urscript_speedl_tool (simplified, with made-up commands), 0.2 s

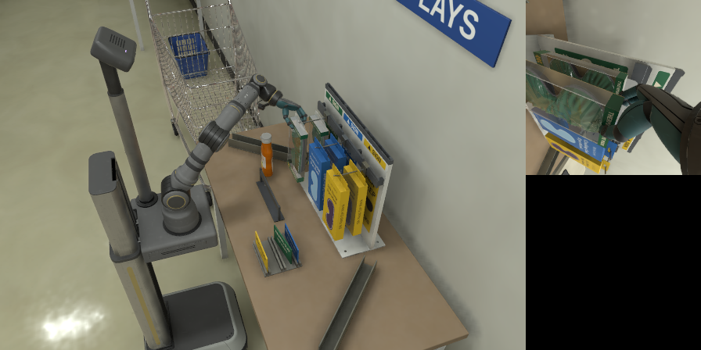R 104 1016 1374, 27 59 -76, 94 -1 33, 26, tips 12 20 104, 20 58 105, 5 58 106. Base. Camera 1344, -2 68 73, 100 3 0

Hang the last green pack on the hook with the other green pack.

speedl(in_tool([0.012, 0.034, 0.012, -0.02, -0.12, 0.05]), a=5)
rq_move(222)
set_thumb([0.000, 0.000, 0.000])
set_index([0.000, 0.000, 0.000])
set_middle([0.002, -0.003, -0.005])
set_base([0.000, 0.000, 0.00])
